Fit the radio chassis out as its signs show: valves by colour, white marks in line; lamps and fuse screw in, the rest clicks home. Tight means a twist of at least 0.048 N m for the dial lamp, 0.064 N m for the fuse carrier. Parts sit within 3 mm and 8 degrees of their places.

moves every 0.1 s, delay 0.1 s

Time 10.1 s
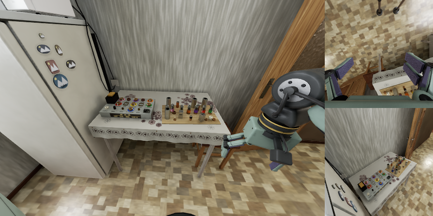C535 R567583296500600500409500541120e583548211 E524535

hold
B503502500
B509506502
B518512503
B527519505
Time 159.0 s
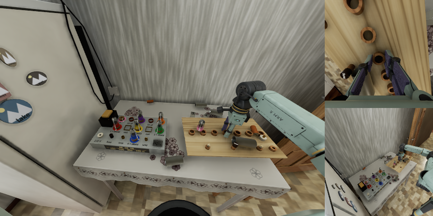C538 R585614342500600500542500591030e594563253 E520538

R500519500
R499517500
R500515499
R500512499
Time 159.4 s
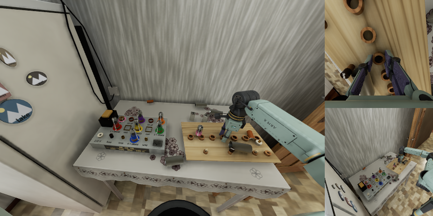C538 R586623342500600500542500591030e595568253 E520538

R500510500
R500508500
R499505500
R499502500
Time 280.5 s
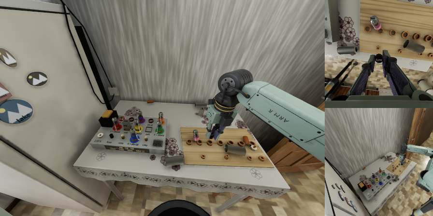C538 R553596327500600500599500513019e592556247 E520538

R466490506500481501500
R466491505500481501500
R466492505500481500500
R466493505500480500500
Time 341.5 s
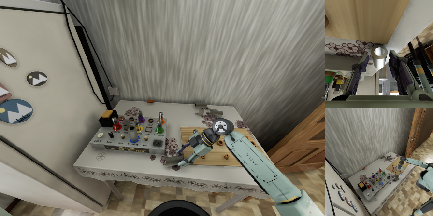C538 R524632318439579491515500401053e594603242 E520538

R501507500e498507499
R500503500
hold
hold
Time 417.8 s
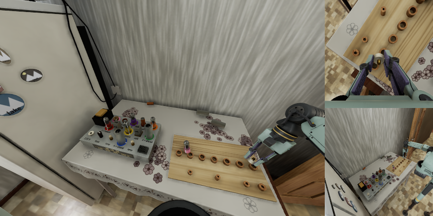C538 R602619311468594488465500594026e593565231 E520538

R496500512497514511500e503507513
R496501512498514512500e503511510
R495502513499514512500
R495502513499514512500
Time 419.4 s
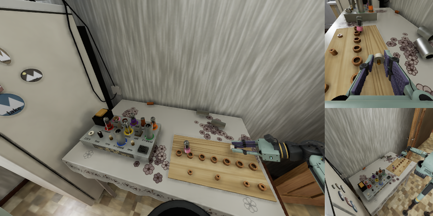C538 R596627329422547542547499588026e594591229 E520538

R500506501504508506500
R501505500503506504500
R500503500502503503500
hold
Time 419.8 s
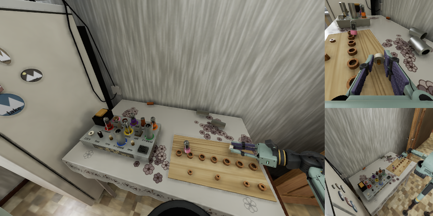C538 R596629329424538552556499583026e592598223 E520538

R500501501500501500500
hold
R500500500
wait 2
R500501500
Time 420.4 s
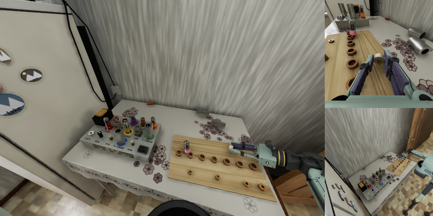C538 R596630329424538553557499582026e591599222 E520538

R500503500
R499505500
R499505500
R500505500
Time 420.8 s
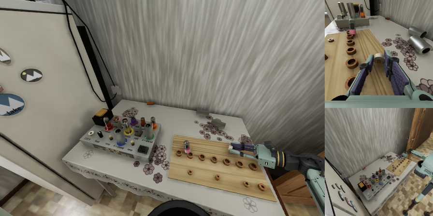C538 R596631329424538553557499582026e591600222 E520538

R501504500
R500503500
R500503500
hold
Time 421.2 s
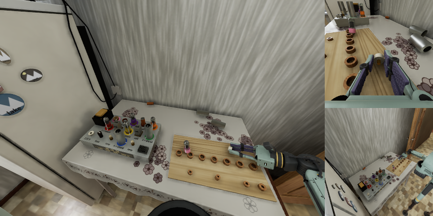C538 R596633329424538553557499582026e591601222 E520538

R500502500
hold
hold
R500501500500500500511
hold
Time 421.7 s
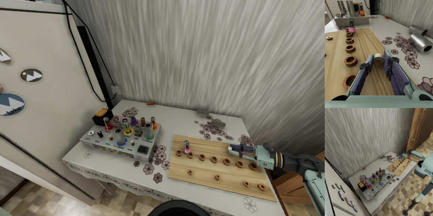C538 R596633329424538553557499582026e591601223 E520538

hold
hold
R500500500
R500494500
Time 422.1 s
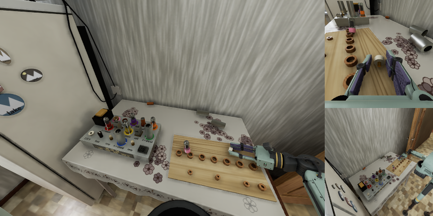C538 R596633329424537553557499582037e591601223 E520538

R500487500
R500478500
R500473500
R500473500
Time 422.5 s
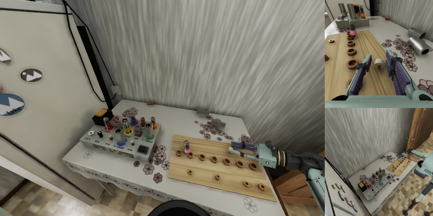C538 R596630329424538553557499582038e591599222 E520538

R499477500499499500500
R492489499496496500500
R485499498493493499500
R480505496490491497500
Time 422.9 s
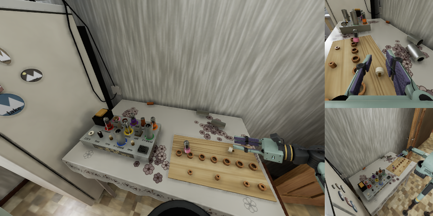C538 R594619329423539550555501583038e592594222 E520538

R478507494489489496500
R478508493488489495500
R480508493487489493500
R484507492486490492500e504475514
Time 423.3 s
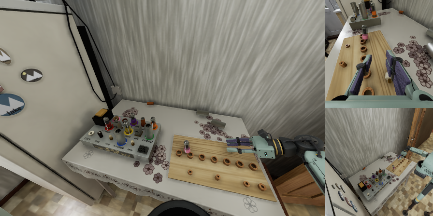C538 R586621327419549534544511589038e594587227 E520538

R487506491487491491500e503474516
R490506492488492490500e501475513
R492506493488492489500
R495505494489493488500
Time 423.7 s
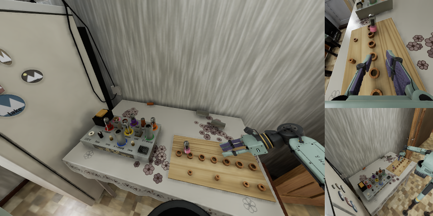C538 R579625323424565509533526591038e595577233 E520538

R497504495489494486500
R499504496490495485500
R501503497491496485500
R504501498492497485500
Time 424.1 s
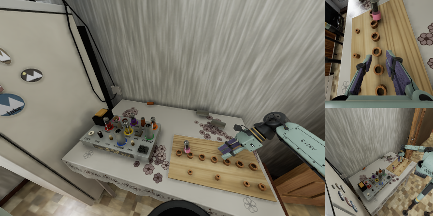C538 R577627321439579490530534589038e595567239 E520538

R506499500493497484500
R507498502494498483500
R508498503496499483500
R510496505497499482500e494482510
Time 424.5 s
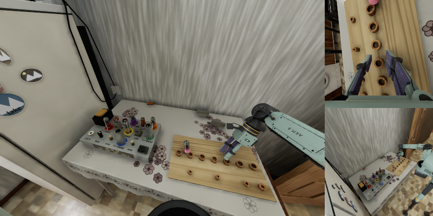C538 R579627321457588480535537586038e593557245 E520538

R510494506497500482500e496489509
R510492508499501482500e498495508
R511491509500501482500e498496507
R512489511501502482500e496491507
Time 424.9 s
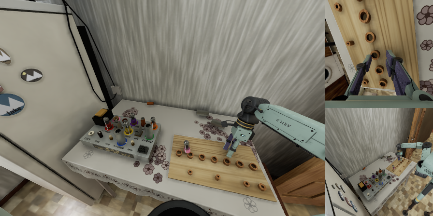C538 R584625323485596475544529585038e591551249 E520538

R511488512502502483500e496491507
R510486513504502483500e498495506
R510486512504503483500e500500504
R508486511504503485500e500501504
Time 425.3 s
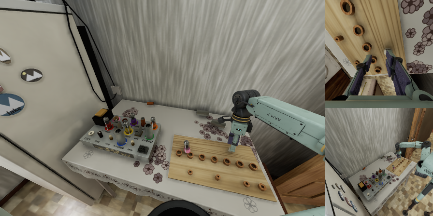C538 R589619328510597478553514584038e590549252 E520538

R506490510504502489500e499499504
R504503506503501494500e500501503
R502516502e502506503
R500522500e504511502
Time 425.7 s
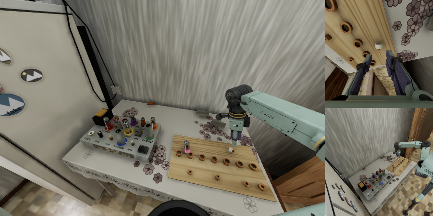C538 R592616332526595483557500582038e590549254 E520538

R500520500
R500513499500500500500
R500507500
hold
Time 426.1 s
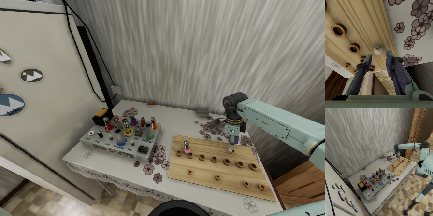C538 R592624332526595483557500582038e591553255 E520538

hold
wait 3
R501503499500501500500
R501507498500502500500
R502509497500503500500
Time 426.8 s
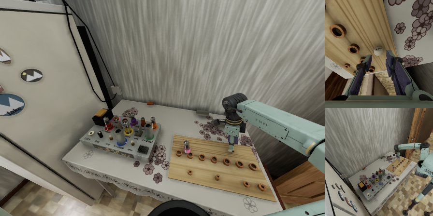C538 R592625332526595483557499582038e591553255 E520538

R502509498500503500500
R502509499
R500509500
R500509500
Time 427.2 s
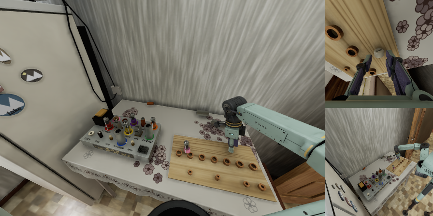C538 R593628331525595482560500580038e592555255 E520538

R500509500
R500508500
R500507500
hold
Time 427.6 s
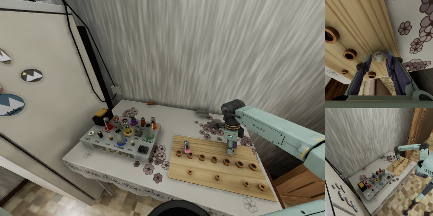C538 R593633331525595482560500580038e592557255 E520538

hold
R500500500500500500478
hold
R500500500
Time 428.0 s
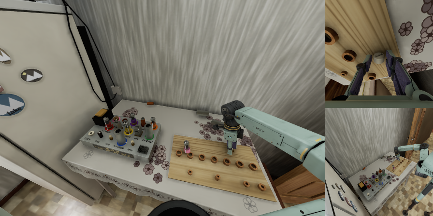C538 R593634331525595482560500580038e592557255 E520538

hold
hold
hold
hold
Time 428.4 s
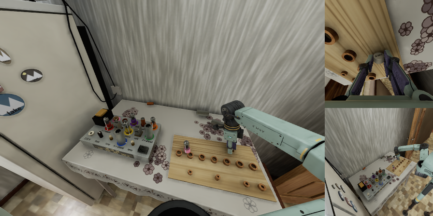C538 R593634331525595482560500580027e592557255 E520538

hold
hold
hold
R500493500
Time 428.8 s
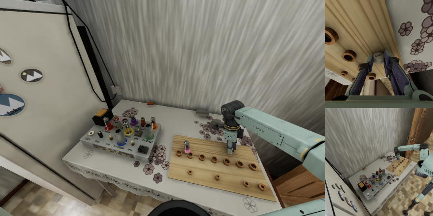C538 R593634331525595482560500580026e592557255 E520538

R500486500
R500479500
R500474500
R500471500
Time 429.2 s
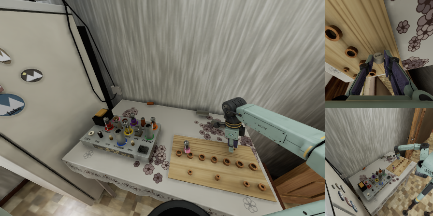C538 R593628331525595482560499580026e591555255 E520538

R500470499
R500471500
R500471500
R499474500
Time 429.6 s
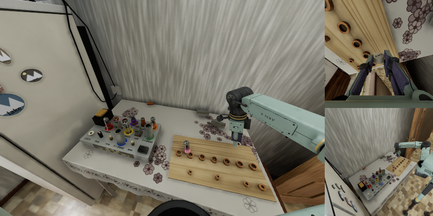C538 R593617331525595482560499580026e589548253 E520538

R500478499
R501493493498500504500
R501507487496499509500
R500516481495499514500
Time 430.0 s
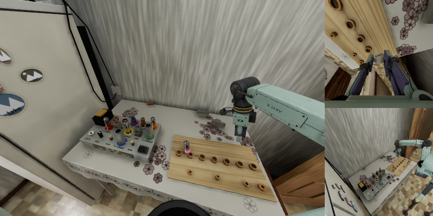C538 R593607330523595481560501580026e588545252 E520538

R500518478495499516500
R499517477496499517500
R498516477497499518500
R497515479499499519500
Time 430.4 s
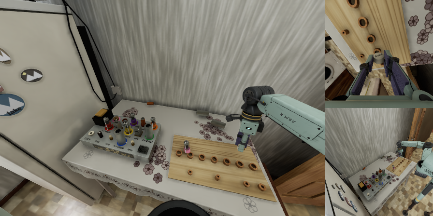C538 R593614321501597475556520580026e591553246 E520538

R497514479500499519500e504516481
R497512480501500518500e501509481
R497510481502501518500e501510481
R497508483504502518500e501512481
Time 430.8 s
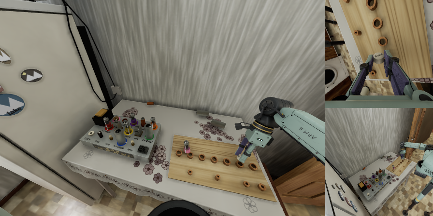C538 R591620312475593475547535581026e593560238 E520538

R497507484505502518500e500510481
R498506486507503516500e499512478
R499505487508504516500
R500503487508504516500
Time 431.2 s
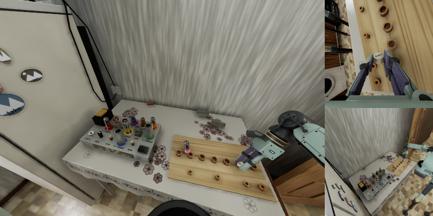C538 R590623305450585483540539583026e593565229 E520538

R501502489509505515500
R502501490510506514500
R503500490511506513500
R505500491512507512500
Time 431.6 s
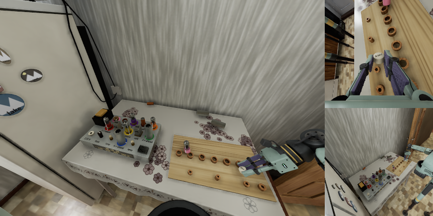C538 R590624300432573499538536585026e592575219 E520538

R507499492512508511500
R509499492512508510500
R510498492513509509500
R512498492513510508500
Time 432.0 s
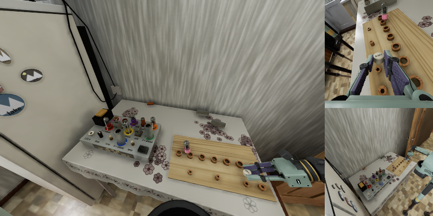C538 R592624297422561518541528587026e589586210 E520538

R514498491514511507500
R516497491514511506500
R517497491513511504500e487516482
R518498490512512503500
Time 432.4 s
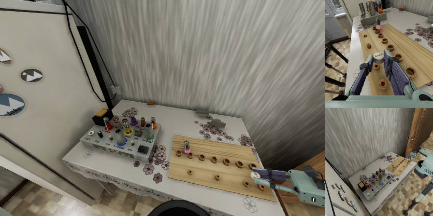C538 R599623292421544543554514583026e584596202 E520538

R519498488512512503500
R518498490511511502500
R514499492508509501500
R508505495504505501500
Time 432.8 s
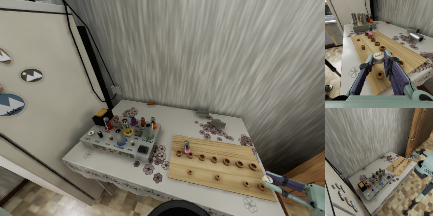C538 R607622288429531563567502574026e578603195 E520538

R502512498
R500515500
R500515501
R500510500500500499500
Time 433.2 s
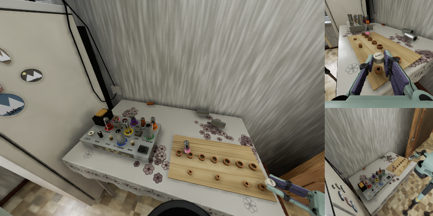C538 R609625286432528568570500571026e576607194 E520538

R500505500
R500502500
hold
hold
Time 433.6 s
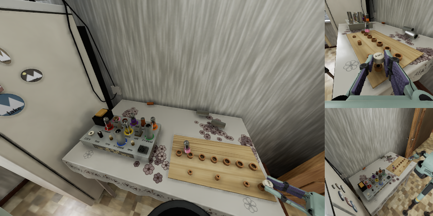C538 R609629286432529568570499571026e576608195 E520538

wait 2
R499500499501500502500
R499502499
R499505500501500502500
R499507500
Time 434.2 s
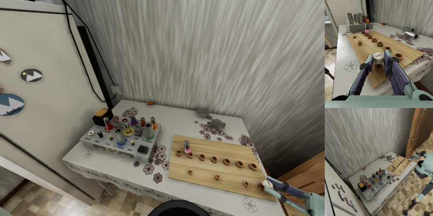C538 R609629286432527568571500571026e575609195 E520538

R500508500
R501508500
R500507500
R500505500
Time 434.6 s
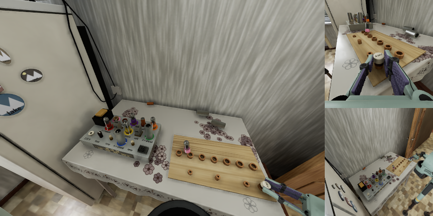C538 R609632286431526568570500571026e575611195 E520538

hold
hold
hold
R500500500500500500511
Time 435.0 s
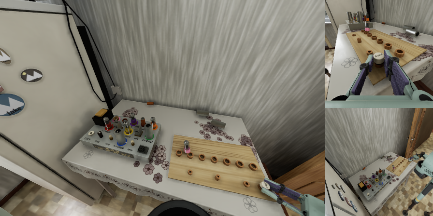C538 R609634286431526568570500571026e575612196 E520538

hold
hold
hold
hold
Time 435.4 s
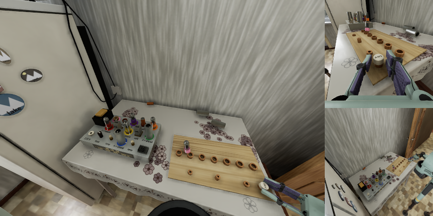C538 R609634286431526568570500571038e575612196 E520538

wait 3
R500496500e501494498
R500490500
R500485500
R500482500
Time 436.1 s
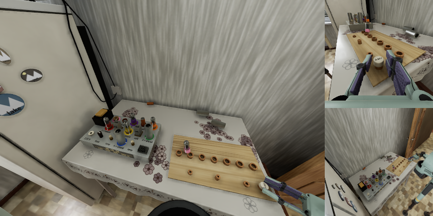C538 R609631286431526568570500571038e575610195 E520538

R500480500
R500479500
R496485500500498498500
R491495500500494495500
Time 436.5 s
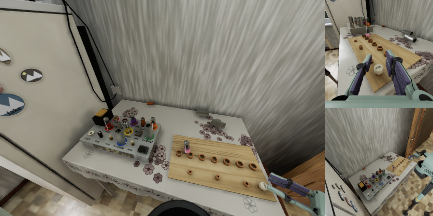C538 R609623286431526568570500571038e576607194 E520538

R486503500500490493500
R483505500501488491500
R482506500501487489500
R483505499501486488500
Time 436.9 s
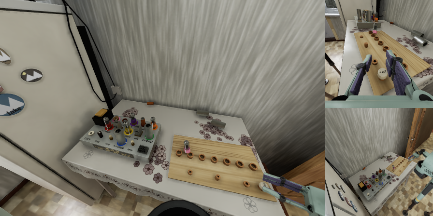C538 R602623286426535557558492581038e577605195 E520538

R485505498501485488500e505491504
R487506498502486488500e505491504
R489506498502486488500
R490505497502486488500
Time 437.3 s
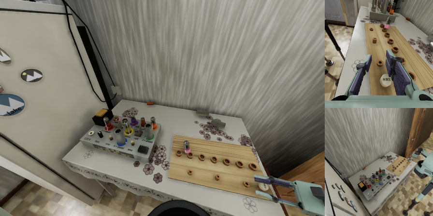C538 R596626286423548542537481591038e579602196 E520538

R492505497502486488500
R494505498502487487500e505481501
R495504498502487487500e506475501
R497503497502487488500e505483503
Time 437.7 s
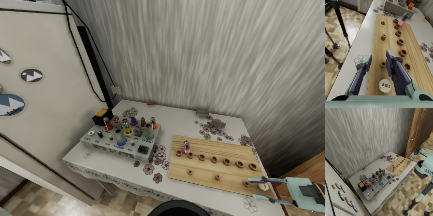C538 R592628284426562527513473595038e581597197 E520538

R499503498502487488500e504484503
R500503498502487487500e503476501
R501503498502487487500
R503502499503486487500
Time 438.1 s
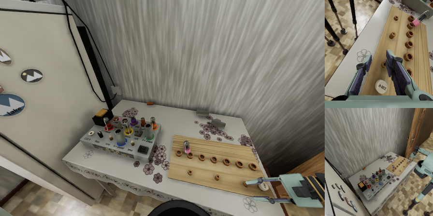C538 R592630283435574515488470595038e583589198 E520538

R504501500503487488500
R505500500502487487500e502487502
R507499500502487486500
R508498501502487486500
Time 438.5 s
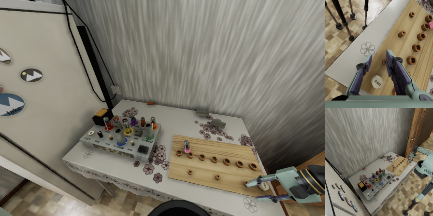C538 R594629283448585506464472589038e584583200 E520538

R509497502502488487500
R509497503503488487500
R510495504503488487500
R511494504502488487500
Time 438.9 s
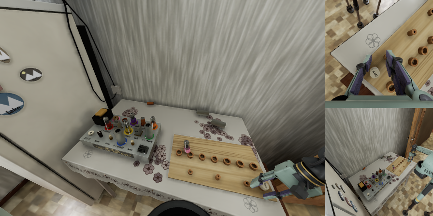C538 R598628284466594501443478579038e584578200 E520538

R512493505502487486500
R512492506502488486500
R511491506502489487500
R510491505502491489500
